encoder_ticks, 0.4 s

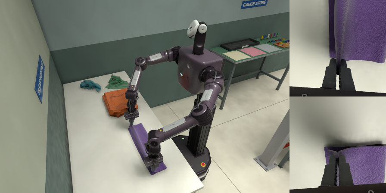R joints 82 15 -114 69 -59 -3 56, 551 -87 860, 9 0 -100, -100 1 -9, 4. L joints 81 42 -114 63 -59 6 -155, 558 352 858, 2 0 -100, -100 0 -2, 5. Torso joints 826. Base. Camera 831 936 1921, -30 -74 -60, -92 39 -3
2979,2222,748,2832,1372,2018,2688,4,2975,2523,745,2767,1379,2121,281,5,826,0,0,2048

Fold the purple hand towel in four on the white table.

2968,2210,745,2804,1380,2024,2676,3,2962,2494,740,2717,1379,2144,268,3,826,0,0,2048
